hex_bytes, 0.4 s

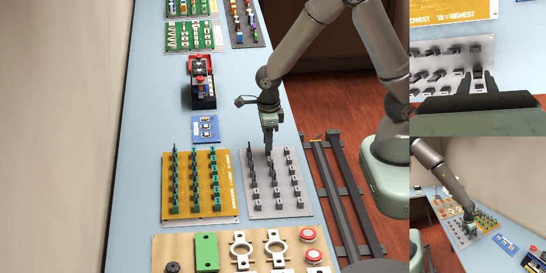R 149 1134 1753, 0 100 0, -4 0 100, 31. Base. Camera 1984, -2 53 85, 100 4 0

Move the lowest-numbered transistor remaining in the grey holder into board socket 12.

7FF8017CF800800800FFF800800800
